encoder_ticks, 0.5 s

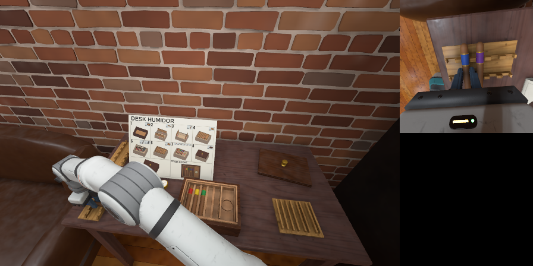R joints -77 60 58 0 62 -23, 220 691 40, 0 0 -100, 98 18 0, 16. Torso joints 445. Base. Camera 5 176 707, 74 22 -64, 29 -96 0
1173,2728,2710,2049,2755,1782,16,445,0,0,2048

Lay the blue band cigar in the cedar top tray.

1180,2643,2740,2047,2812,1820,11,445,0,0,2048
